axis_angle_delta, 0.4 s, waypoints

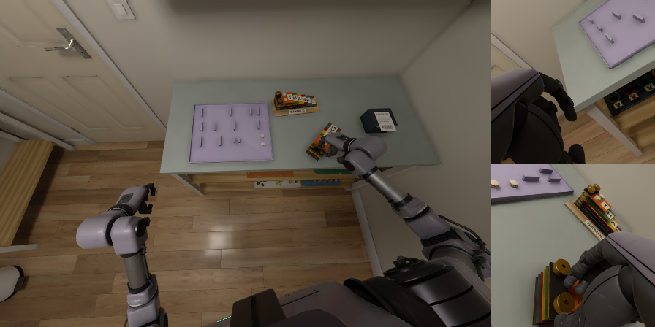R 425 -470 88, -1 -1 -100, 100 9 -1, 31, tips 15 23 125, 23 70 126, 5 69 125, -11 40 66, -27 38 59. L 409 298 146, 0 0 -100, -99 15 0, 15, tips 15 -25 109, 23 -67 109, 5 -43 74, -11 -40 66, -27 -38 59. Base. Head -17 69. Camera 213 -17 784, 34 -11 -93, -29 -96 0

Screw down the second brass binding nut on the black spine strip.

right position: 0.0 -0.1 0.0; rotation: 0.01 0.01 1.00 42.8; gripper: 3.2; thumb: 0.0 0.0 0.0; index: 0.0 0.0 0.0; middle: 0.0 0.1 0.0; ring: 0.0 0.0 0.0; little: 0.0 0.0 -0.1
left position: 0.0 0.1 0.0; rotation: 0.93 -0.32 0.17 0.1; gripper: 1.5; thumb: 0.0 0.0 0.0; index: 0.1 0.0 0.0; middle: 0.0 0.0 0.0; ring: 0.0 0.0 0.0; little: 0.0 0.0 0.0
base: 0.0 0.0 0.0
head: 0.1 0.0
